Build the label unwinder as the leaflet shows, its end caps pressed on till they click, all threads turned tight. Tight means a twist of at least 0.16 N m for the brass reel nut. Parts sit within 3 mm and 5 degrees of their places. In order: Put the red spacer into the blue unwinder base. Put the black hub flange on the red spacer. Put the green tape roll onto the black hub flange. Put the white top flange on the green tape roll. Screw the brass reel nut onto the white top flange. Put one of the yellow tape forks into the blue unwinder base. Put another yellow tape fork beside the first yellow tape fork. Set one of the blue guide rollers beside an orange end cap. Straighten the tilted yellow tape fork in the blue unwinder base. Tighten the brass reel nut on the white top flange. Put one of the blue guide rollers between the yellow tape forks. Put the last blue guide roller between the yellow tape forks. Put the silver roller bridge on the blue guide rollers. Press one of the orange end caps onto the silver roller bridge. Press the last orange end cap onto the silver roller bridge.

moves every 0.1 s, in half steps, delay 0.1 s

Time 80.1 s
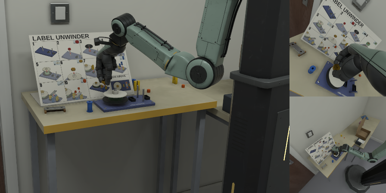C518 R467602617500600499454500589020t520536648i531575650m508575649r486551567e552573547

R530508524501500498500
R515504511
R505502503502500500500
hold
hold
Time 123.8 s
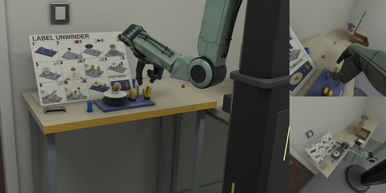C518 R505607642484595526582497558022t519527648i520586650m508552589r487548580e553573548

R487496583498452500500
R487508585498446500500
R487514585500444500500
R487518583500444502500
R487520585500444502500
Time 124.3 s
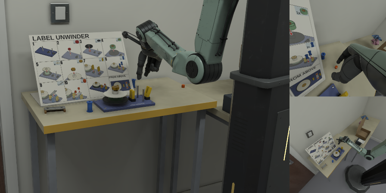C518 R501608664475596513546499589023t519527648i520586650m508552589r487548580e551572556

R488522587500448502500
R487522583500456502500
R489520575500466502500
R491516558502480501500
R494512536502492501500
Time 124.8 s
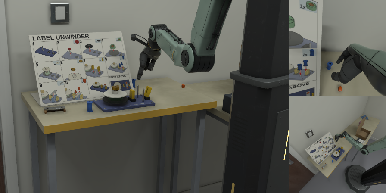C518 R498613686471596501506501600023t519527648i520586650m508552589r487548580e549567573

R495506515
R499502504500500500500
hold
hold
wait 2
R489510498
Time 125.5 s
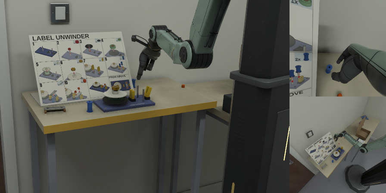C518 R497614689471596500504501600023t519527648i520586650m508552589r487548580e548565578

R481520498
R475526500502498500500
R475528498
R479524499502500501500
R485518499
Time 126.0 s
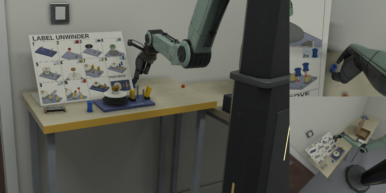C518 R493620689471596500503500600023t519527648i520586650m508552589r487548580e546565579

hold
R498502500
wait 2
Rt501501500i500499500
Rt500504500i500495500
hold
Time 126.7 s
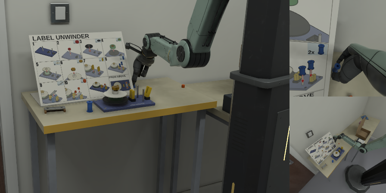C518 R491622689471596501503499600022t519527648i520586650m508552589r487548580e545565579

Rt500504500i500495500
Rt500503500i500495500
Rt500503500i500495500
Rt500503500i501495500
Rt500503500i501495500
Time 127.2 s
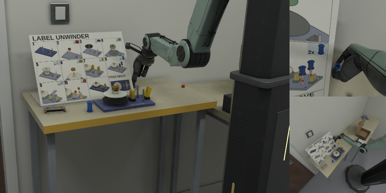C518 R491622689471596501503499600013t519533648i520578650m508552589r487548580e545565579

Rt500504500i501495500
Ri500495500
Rt500504500i500495500
Rt500499500i500499500
Rt500504499i501495498m500500499r500500499
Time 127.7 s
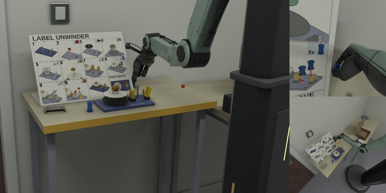C518 R491622689471596501503499600006t520537649i521572651m507552589r487548580e545565579

Rt501509497i502491496m501500496r500500496
R500498500t501513496i502488496
R500488498m500500496r500500496
R503478495m500500496r500500497
R512474481t501511497m500500496r500500497
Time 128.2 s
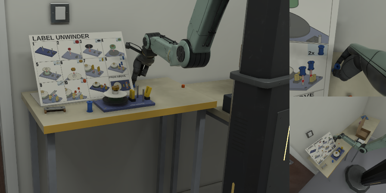C518 R491621689471596501503499600004t519538648i522570650m508552585r487549575e545565579

R522472462500502500500m500500496r500501497
R532460443500506500500
R533448431498508500500m500500496r500501497
R523440416498510500500
R511440407498512499500m500501497r500501497
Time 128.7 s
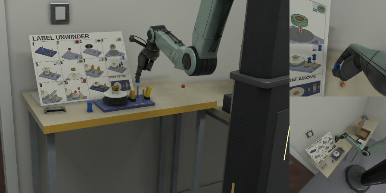C518 R497611677470595503507499600004t519538648i522570650m508553579r487550571e550570567

R498458398498514499500
R491480393498512499500
R494496403498510500500t502511497r500501499
R496504421498506500500
R499508443
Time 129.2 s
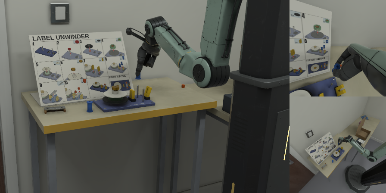C518 R497601650471596507519499598004t519538648i522570650m508554576r487551568e557573547

R499508461498502500500
R499506480
hold
hold
hold
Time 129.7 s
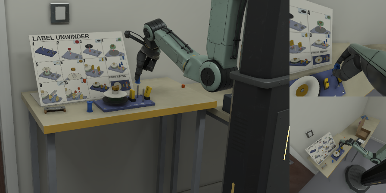C518 R497603641471595507521500598004t520538648i522570650m508554576r487551567e561574541

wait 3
R500502500
R502506501501500498500
R502510501
R500510500
R500508500502500500500
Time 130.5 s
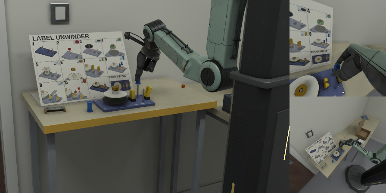C518 R497604641472596507521499598004t520538648i522570650m508554576r487551567e561574541

R500508500
R500510500
R500510500
R500508500
R500508500
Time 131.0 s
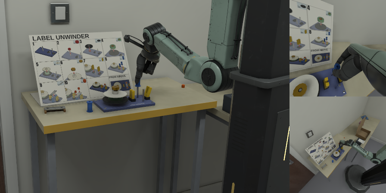C518 R497607641472596507521499598004t520538648i522570650m508554576r487551567e562574540

R500508500
hold
hold
hold
R500508500
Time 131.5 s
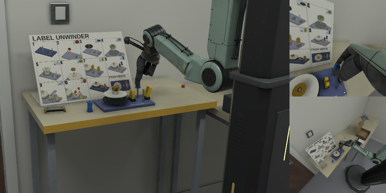C518 R497608641472596507521498598004t520538648i522570650m508554576r487551567e562574540

R500518500
R500526500
R500530500
R500532500
R500530498
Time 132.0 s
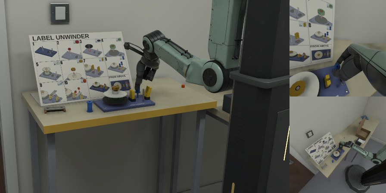C518 R497615641472596507521499598004t520538648i522570650m508554576r487551567e563574539

R500524498
R500518500
hold
R502502500
hold
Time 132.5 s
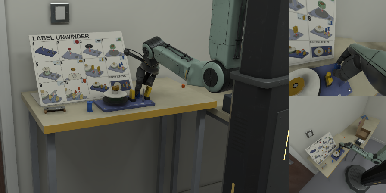C518 R497619641472596507521499598004t520538648i522570650m508554576r487551567e563574539

R500500500
R500498500
R500484500
R500470500
R500460500
R500454500
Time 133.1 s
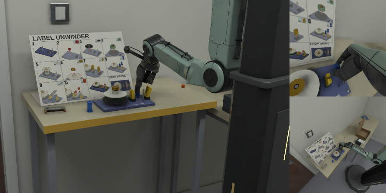C518 R497616641472596508521498598004t520538648i522570650m508554576r487551567e563574539

R500450500
R500454502
R509466512500498500500
R524478523500496500500
R544490539498492500500
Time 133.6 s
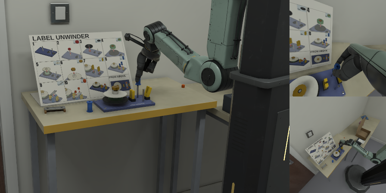C518 R498604642472596508521498598004t520538648i522570650m508554576r487551567e562574541

R560500554498488500500
R573522557500482500500
R577544550502480500500
R567560530502484500500
R550566511501488498500
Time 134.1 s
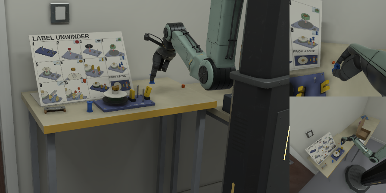C518 R515608655471596503507499600004t520538648i522570650m508554576r487551567e561574544

R528558504501492498500
R513544501500496500500
R504526501
R502514500
R500508500
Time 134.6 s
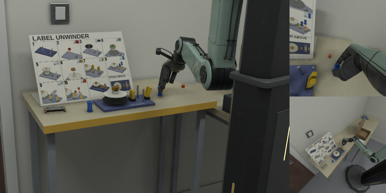C518 R522621657471596500500500600004t520538648i522570650m508554576r487551567e561574543

R500506500
hold
hold
hold
Rt501506499i501494499
Rt499500500i500499500
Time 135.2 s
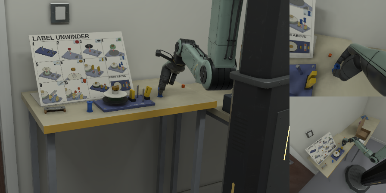C518 R522622657471596501500499600004t520538648i522570650m508554576r487551567e561574542

Rt500499500i500501500
hold
Rt501500500i500501500
Rt501499500
Rt500495500i499505500m500500501r500500501
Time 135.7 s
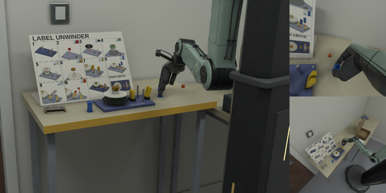C518 R522622657471596501500499600007t520536648i522572650m508554576r487551567e561574542

Rt499491500i498511499m500499506r500498506
Rt499489500i498513499m500499505r500497508
Rt500493500i499509500m500499509r500498508
Rt500498500r500499506
Rm500500506r500500504
